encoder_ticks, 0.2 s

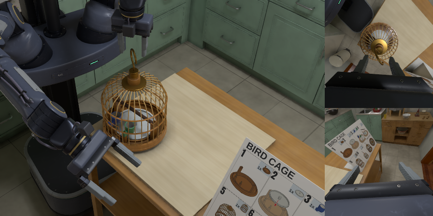R joints 15 62 32 40 -12 32 -44, 827 -189 314, 75 43 -50, 50 -87 0, 110. L joints -52 34 -36 79 0 80 151, 469 60 362, 0 0 -100, 74 67 0, 57. Torso joints 576. Base. Camera 1328 -454 1115, -57 42 -71, 57 82 3
2213,2750,2415,2508,1916,2417,1552,110,1461,2430,1637,2944,2049,2958,3768,57,576,0,0,2048

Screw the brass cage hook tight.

2214,2750,2415,2508,1916,2417,1552,110,1447,2437,1614,2942,2063,2959,3832,17,576,0,0,2048
